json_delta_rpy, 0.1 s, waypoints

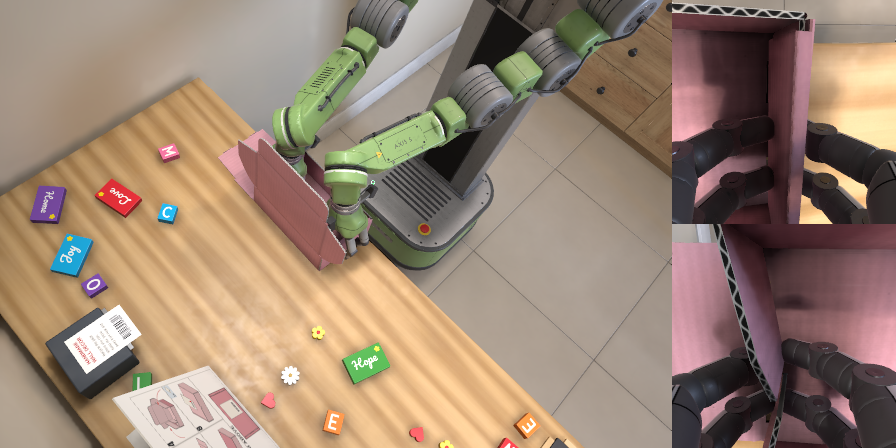R 654 -98 17, 1 -8 -100, 0 100 -8, 0, tips 19 -9 146, 18 5 145, -18 3 144, -18 -11 145. L 659 113 37, 2 20 -98, 3 98 20, 5, tips 18 8 145, 18 -13 142, -18 -12 142, -18 8 144. Base. Camera 1129 355 1140, -40 -24 -89, -70 70 13

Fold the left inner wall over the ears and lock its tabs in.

{"right": {"position": {"x": 0.2, "y": 0.4, "z": -3.4}, "rotation": {"roll": 0.5, "pitch": 0.8, "yaw": 0.7}, "thumb": {"thumb_x": 0.2, "thumb_y": 13.2, "thumb_z": -6.1}, "index": {"index_x": 0.0, "index_y": -19.6, "index_z": -10.8}, "middle": {"middle_x": 0.0, "middle_y": -11.3, "middle_z": -5.2}, "ring": {"ring_x": 0.0, "ring_y": 17.6, "ring_z": -7.7}}, "left": {"position": {"x": -2.6, "y": -0.8, "z": -12.5}, "rotation": {"roll": 0.0, "pitch": 0.6, "yaw": 0.3}, "grip": 0.00, "thumb": {"thumb_x": 0.0, "thumb_y": -10.9, "thumb_z": -5.1}, "index": {"index_x": 0.0, "index_y": 2.1, "index_z": -0.3}, "middle": {"middle_x": 0.0, "middle_y": 8.7, "middle_z": -1.9}, "ring": {"ring_x": 0.0, "ring_y": -13.5, "ring_z": -5.4}}, "base": {"forward": -0.2, "left": 0.0, "turn_left": 0.0}}
